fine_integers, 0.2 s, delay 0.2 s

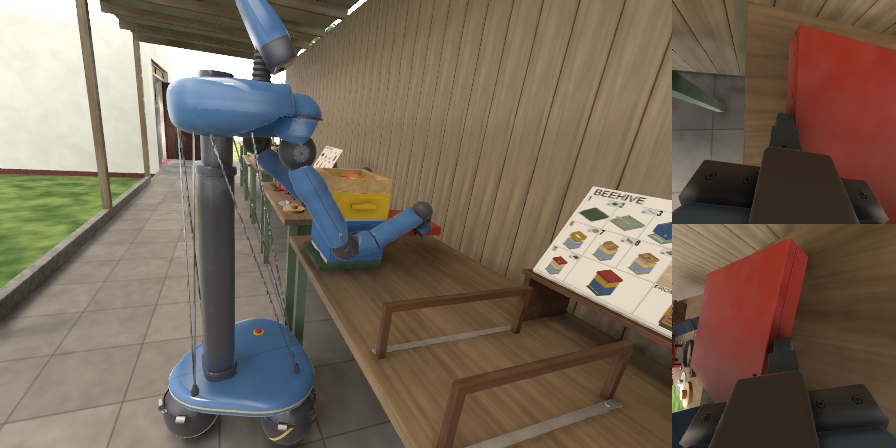R 677 -181 834, 57 57 -60, 20 -80 -56, 0. L 748 129 843, 50 -32 -81, -33 -93 16, 0. Base. Camera -298 -1105 1227, 50 82 -29, 87 -49 9
67671,-18125,83418,-23555,-29,-8342,0,74824,12946,84343,27369,-3997,8304,0,0,0,0

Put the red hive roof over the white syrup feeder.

67691,-17525,87758,-23397,-152,-8346,1,74577,12311,88564,27158,-4122,8272,0,2,10,1
